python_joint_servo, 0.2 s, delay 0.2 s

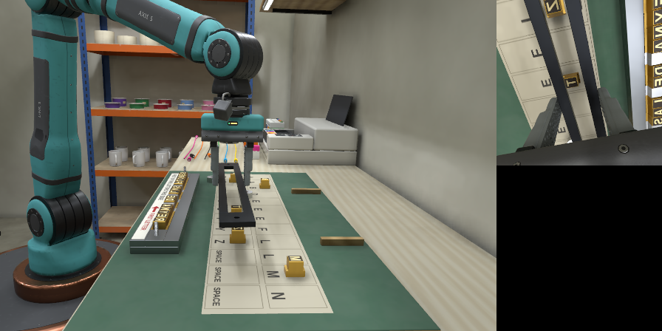R joints 20 2 110 -1 67 -126, 616 -210 86, 1 -2 -100, -96 -28 0, 48. Camera 777 -855 263, -19 96 -22, 98 20 3
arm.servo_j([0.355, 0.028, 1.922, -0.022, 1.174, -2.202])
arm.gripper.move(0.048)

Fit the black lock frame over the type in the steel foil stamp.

arm.servo_j([0.387, -0.145, 2.102, -0.007, 1.178, -2.211])
arm.gripper.move(0.038)
